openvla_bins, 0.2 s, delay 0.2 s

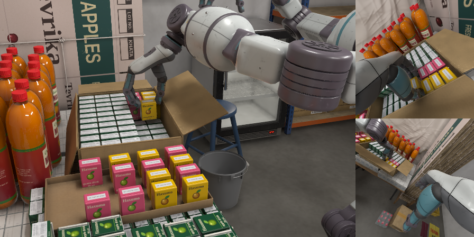R 170 -408 1384, 0 91 41, -96 11 -24, 119, tips 21 -14 152, 30 130 154, 6 130 155. L -95 -58 1112, 0 92 40, 97 -9 22, 42, tips 20 -22 153, 33 -85 154, 9 -84 155. Base. Camera 622, 0 -91 -41

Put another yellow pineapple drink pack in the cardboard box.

128 128 128 128 128 128 255 128 128 128 128 128 128 128 128 128 128 128 128 128 128 128 94 128 131 128 128 126 128 128 126 128 128 128 128
